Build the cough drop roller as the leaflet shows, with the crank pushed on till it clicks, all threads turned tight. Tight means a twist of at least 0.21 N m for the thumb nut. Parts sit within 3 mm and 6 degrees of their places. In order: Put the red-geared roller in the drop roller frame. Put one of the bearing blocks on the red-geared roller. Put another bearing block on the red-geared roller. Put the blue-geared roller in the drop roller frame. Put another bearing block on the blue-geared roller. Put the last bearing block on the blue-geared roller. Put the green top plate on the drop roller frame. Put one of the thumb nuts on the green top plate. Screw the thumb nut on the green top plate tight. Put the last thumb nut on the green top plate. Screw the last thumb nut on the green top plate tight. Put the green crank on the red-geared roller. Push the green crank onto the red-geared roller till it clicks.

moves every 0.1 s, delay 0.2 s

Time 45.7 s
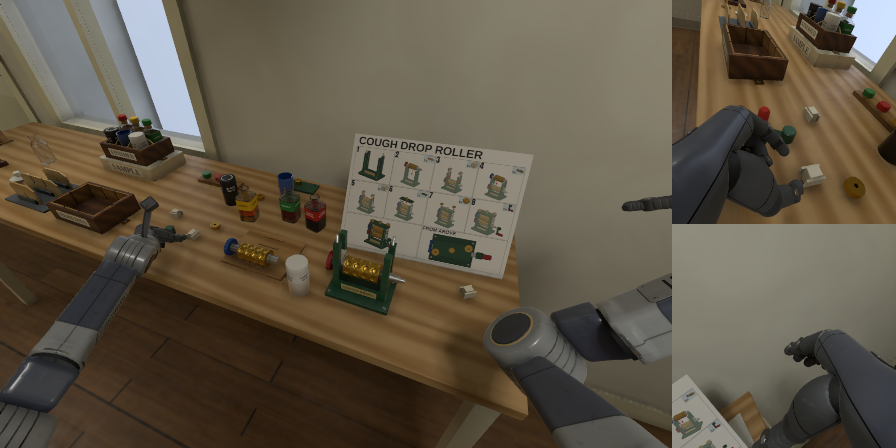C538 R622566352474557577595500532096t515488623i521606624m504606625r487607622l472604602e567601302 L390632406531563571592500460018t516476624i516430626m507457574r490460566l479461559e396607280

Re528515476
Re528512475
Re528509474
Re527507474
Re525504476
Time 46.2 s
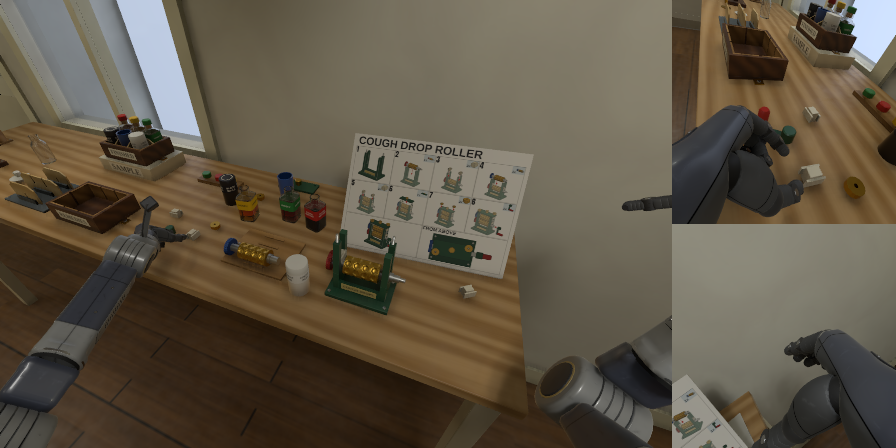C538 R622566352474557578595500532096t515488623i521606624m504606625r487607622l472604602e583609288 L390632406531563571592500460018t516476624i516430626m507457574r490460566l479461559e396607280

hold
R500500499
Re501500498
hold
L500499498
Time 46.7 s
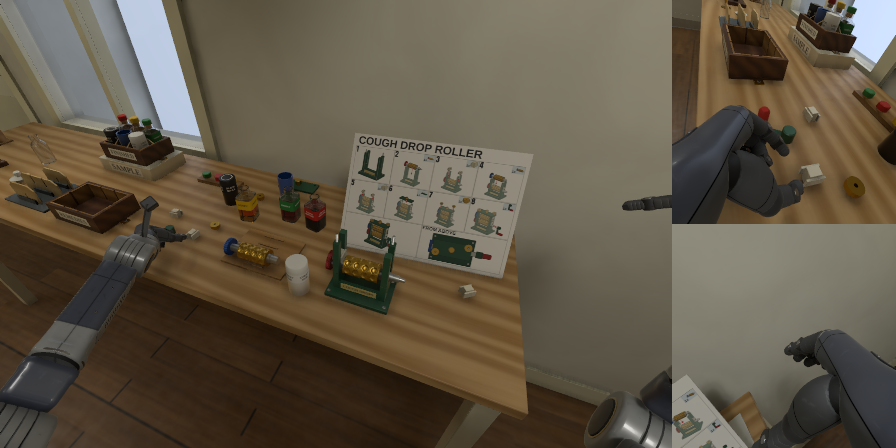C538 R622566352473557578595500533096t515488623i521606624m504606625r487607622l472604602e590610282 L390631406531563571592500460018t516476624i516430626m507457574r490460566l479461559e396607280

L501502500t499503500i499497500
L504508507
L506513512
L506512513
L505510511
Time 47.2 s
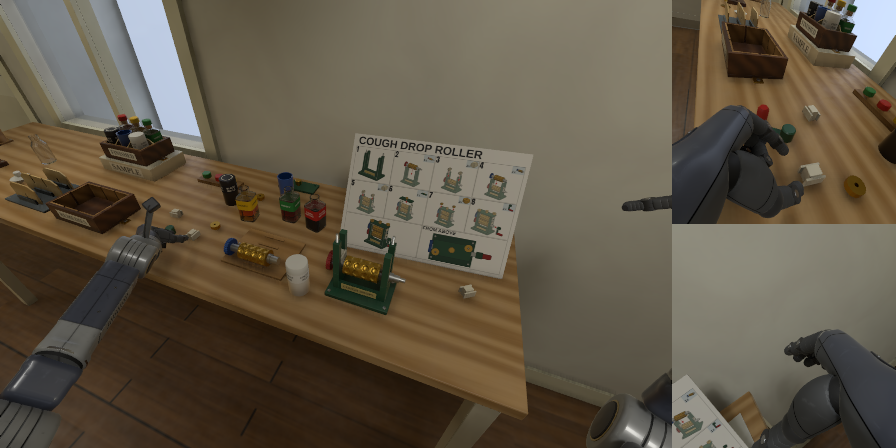C538 R622566352473557578595500532096t515488623i521606624m504606625r487607622l472604602e590610282 L392634409531563571592500460021t515479624i515428626m507457574r490460566l479461559e398607283

L504506507
L503503503
hold
L500500499
hold
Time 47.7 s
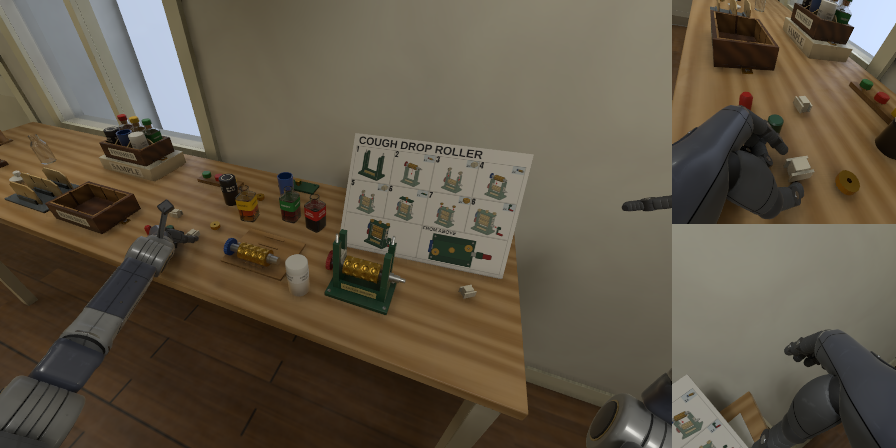C538 R622566352473557578595500532096t515488623i521606624m504606625r487607622l472604602e590610281 L394638413531563571592500460022t515479624i515427626m507457574r490460566l479461559e401606287

hold
Lt500495500i500506500
hold
Li500506500
Lt500496501i500506500
Li500506500
Lt500496500i501506500
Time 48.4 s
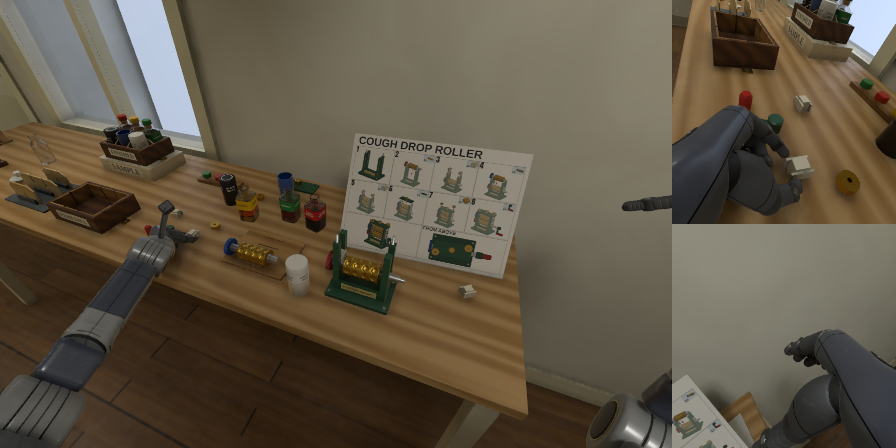C538 R622566352473557578595500532096t515488623i521606624m504606625r487607622l472604602e590610282 L394639413531563571592500460014t515474624i515434626m507457574r490460566l479461559e401606287

Lt500494500i501507500
Lt500493498i501507498
Lt501485496i502514495m500500497r500500497l500500498
Lt502478492i503520491
L500498499m500500497r500500497l501500497
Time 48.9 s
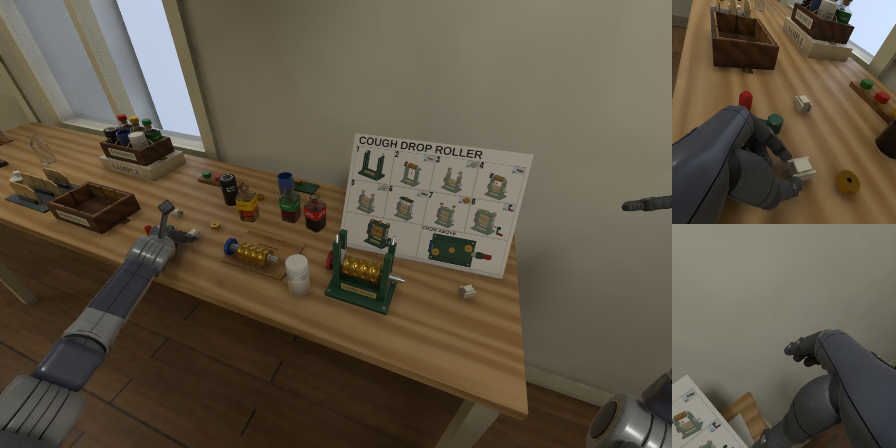C538 R622566352473557578595500532096t515488623i521606624m504606625r487607622l472604602e590610282 L394639413531563571592500460009t515471625i515439626m507457573r490460565l479461559e401606287

L500494499t503478493i504521492m500500497r500500497
L499488498t502478493m500500497r500500497l501499498
L498483495t502483495i503516495m500500497r500500497l500500498
L497481492t501489497i500511497m500500497r500500497l500500498e491495496
L497483492i500511497m500500497l500500498
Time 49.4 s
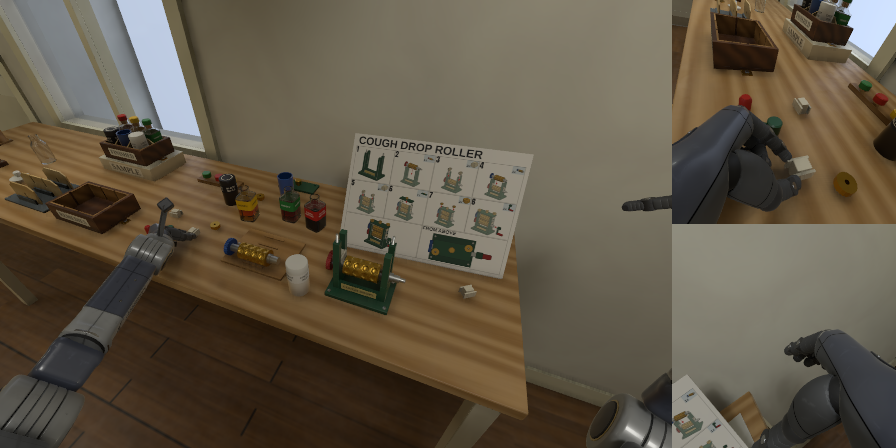C538 R622566352473557578595500532096t515488623i521606624m504606625r487607622l472604602e590610281 L393635413531563571592500460008t515470624i517439626m507457569r491460561l479460556e399605286

L498488494m500500497r500499497l500499498
L499494496m500500497l500499498
hold
Lt502490497m500499498r499499499l500499499
hold
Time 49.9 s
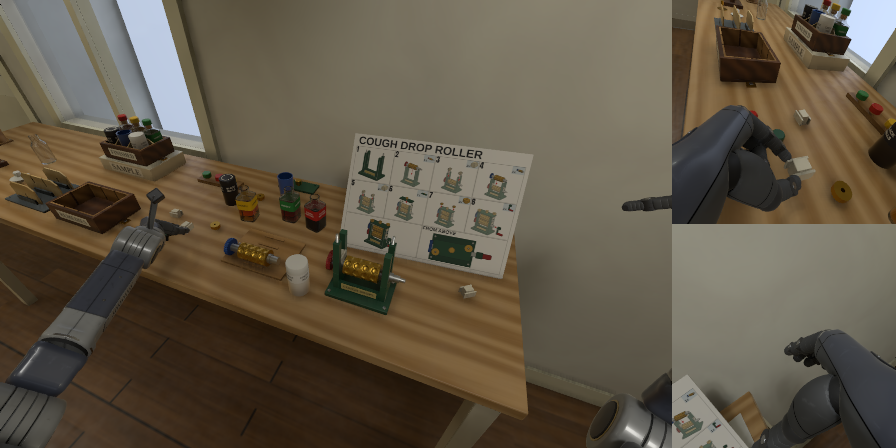C538 R622566352473557578595500532096t515488623i521606624m504606625r487607622l472604602e590610282 L392629410531563571592500460008t515471624i515438626m507456564r491459557l479459552e397604284

L504496498
L516490495501501500500t501489498r500498499l500500499
L528483491
L537477488501501500500e502504498
L542473487t500488497e503502501
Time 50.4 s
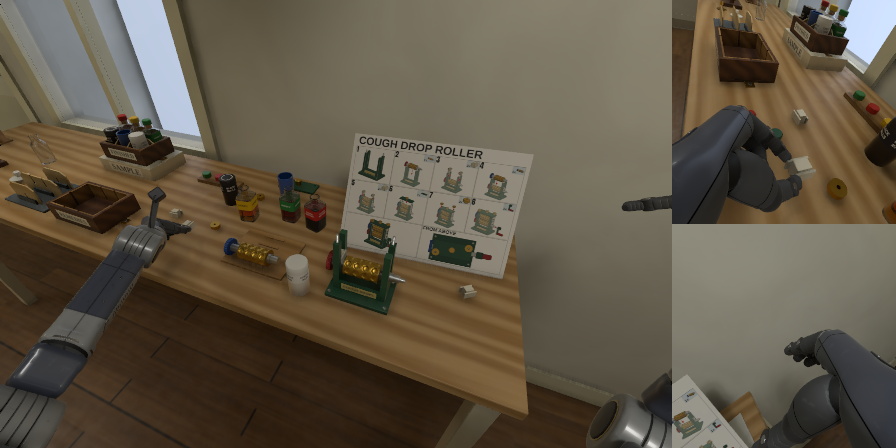C538 R622566352473557578595500532096t515488623i521606624m504606625r487607622l472604602e590610281 L399625408531563571591500459009t516471625i515439626m507455563r490457556l478458551e397606283

L544473487502501500500t500486496i502514495e505502504
L545474487502502500500t501484495i503516494e506501506
L545475487502502500500t502482494i503518493e507500508
L545476487502503500500t502480494i503519493e509499510
L546478487502504500500i503518494e509499511
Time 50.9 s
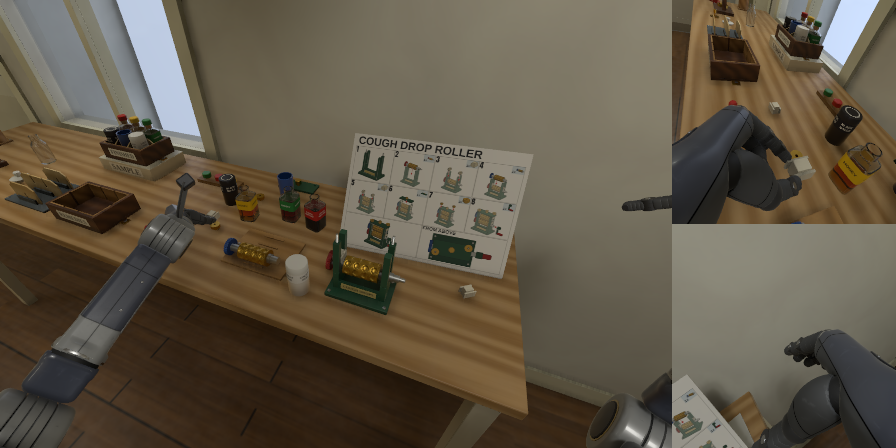C538 R622566352473557578595500532096t515488623i521606624m504606625r487607622l472604602e590610282 L420612402533561572591502458009t515471625i516439626m507455563r490457556l478459551e400607285

L547479487503505500500t501486496i502512496e510499512
L547481487503505501500t501489497i502510497e511498513
L547482487503505501500e512497513
L548482487504506500500e514496514
L548482487504506500500e515495516
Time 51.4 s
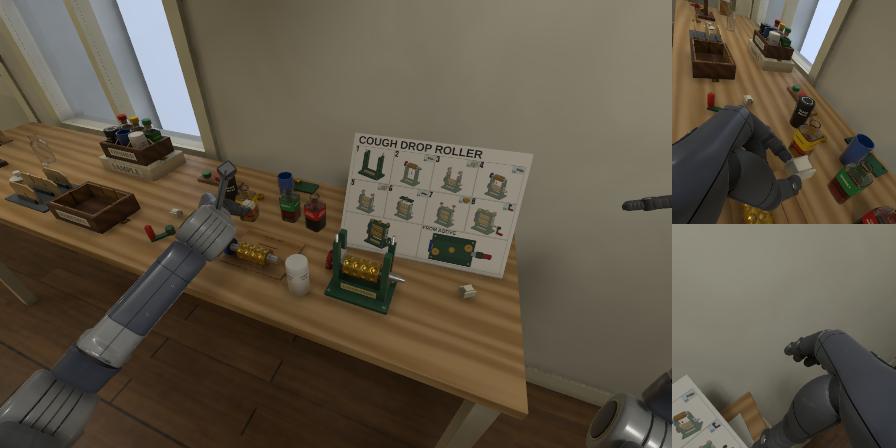C538 R622566352473557578595500532096t515488623i521606624m504606625r487607622l472604602e590610282 L449600394538557573586505450009t515471625i516439626m507455563r490457556l478459551e405606291

L547482487503505501500e517494517
L547484485503504501500e520493518
L547487483502503500500e524493519
L548491480500501500500e529493520
L547494477498498500500e535492520
